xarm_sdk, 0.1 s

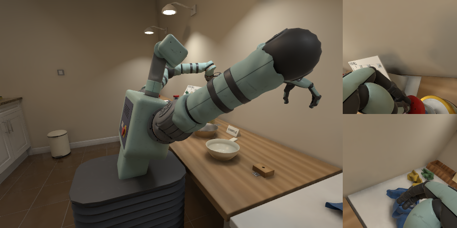R 545 -305 1099, 32 11 -94, 32 -95 0, 60, tips 12 3 104, 18 75 106, 3 75 105. L 663 392 1061, -1 0 -100, -58 -81 0, 0, tips 11 -36 104, 17 -42 105, 3 -41 105. Base. Camera -73 -658 1210, 35 90 -25, 93 -37 -2
right.set_servo_cartesian([545.0, -305.1, 1099.0, -179.8, -19.8, 18.8])
right.set_gripper_position(632)
right.move_thumb(12.5, 2.8, 104.3)
right.move_index(18.0, 75.2, 105.5)
right.move_middle(3.1, 75.4, 105.0)
left.set_servo_cartesian([662.5, 392.4, 1060.6, 179.8, 0.3, -35.4])
left.set_gripper_position(0)
left.move_thumb(11.3, -36.0, 104.1)
left.move_index(17.0, -41.6, 105.1)
left.move_middle(3.3, -40.6, 104.8)
base.move(0.0, 0.0, 0.0)

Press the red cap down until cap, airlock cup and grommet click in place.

right.set_servo_cartesian([542.8, -305.3, 1100.4, -179.9, -20.0, 18.8])
right.set_gripper_position(636)
right.move_thumb(12.6, 2.6, 104.3)
right.move_index(18.0, 75.4, 105.5)
right.move_middle(3.1, 75.6, 105.0)
left.set_servo_cartesian([660.0, 392.2, 1068.1, 180.0, 0.2, -35.4])
left.set_gripper_position(5)
left.move_thumb(13.4, -45.9, 100.7)
left.move_index(16.8, -35.0, 102.5)
left.move_middle(3.5, -38.4, 103.7)
